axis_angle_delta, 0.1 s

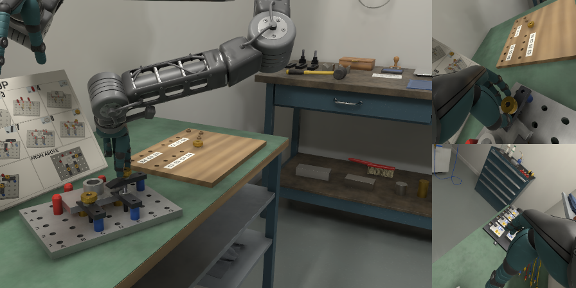R 636 -49 371, 0 0 -100, 100 0 0, 96, tips 15 -12 123, 21 106 124, 4 106 125, -13 107 122. L 339 -34 83, 1 1 -100, 91 41 1, 28, tips 12 -24 124, 29 -72 126, 5 -62 123, -10 -42 57. Base. Camera 1220 391 471, -92 -21 -32, -22 97 1

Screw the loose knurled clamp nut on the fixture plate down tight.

right position: -0.1 0.1 -0.1; rotation: 0.69 0.71 -0.12 0.1
left position: -0.3 0.5 0.0; rotation: 0.80 0.60 0.08 0.4; gripper: 4.6; thumb: 0.3 0.6 0.1; index: -0.4 -0.3 0.0; middle: 0.2 -2.0 0.2; ring: 0.0 0.2 0.8
base: 0.0 0.0 0.0
